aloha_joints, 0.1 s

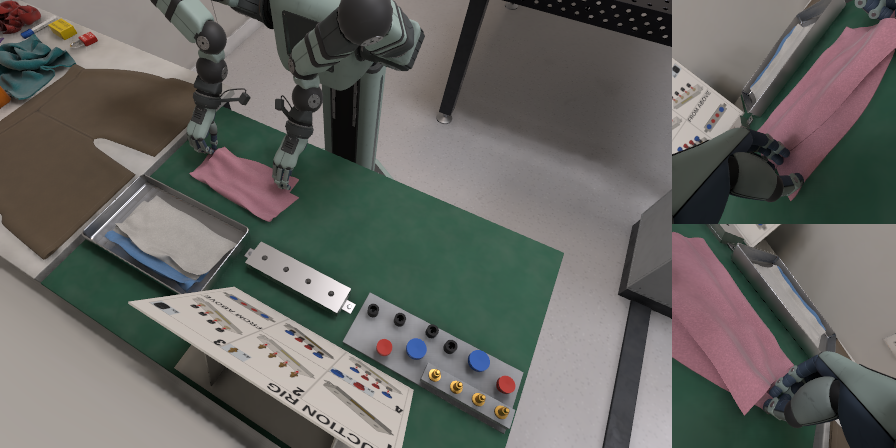R joints 130 26 53 136 61 23 12, 427 -126 27, 0 0 -100, 100 2 0, 0, tips 14 31 105, 18 44 104, 4 42 102, -10 40 98. L joints 134 9 52 141 60 22 34, 391 90 18, 0 1 -100, -100 -1 0, 27, tips 15 -33 105, 18 -72 106, 4 -72 106, -11 -72 102. Torso joints 620. Base. Camera 869 518 802, -45 -27 -85, -51 86 -1
[2.344, 0.152, 0.909, 2.458, 1.048, 0.390, 0.594, 0.33, 0.015, -0.033, 0.105, 0.018, -0.072, 0.106, 0.004, -0.072, 0.106, -0.011, -0.072, 0.102, 2.274, 0.448, 0.919, 2.374, 1.058, 0.397, 0.218, 0.00, 0.014, 0.031, 0.105, 0.018, 0.044, 0.104, 0.004, 0.042, 0.102, -0.010, 0.040, 0.098, 0.620, 0.000, 0.000, 0.000]

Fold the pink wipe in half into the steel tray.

[2.327, 0.143, 0.898, 2.453, 1.046, 0.410, 0.598, 0.33, 0.015, -0.033, 0.105, 0.017, -0.072, 0.106, 0.004, -0.071, 0.105, -0.011, -0.072, 0.102, 2.273, 0.449, 0.919, 2.374, 1.058, 0.397, 0.217, 0.00, 0.015, 0.034, 0.104, 0.017, 0.039, 0.102, 0.004, 0.040, 0.101, -0.010, 0.040, 0.098, 0.620, 0.000, 0.000, 0.000]
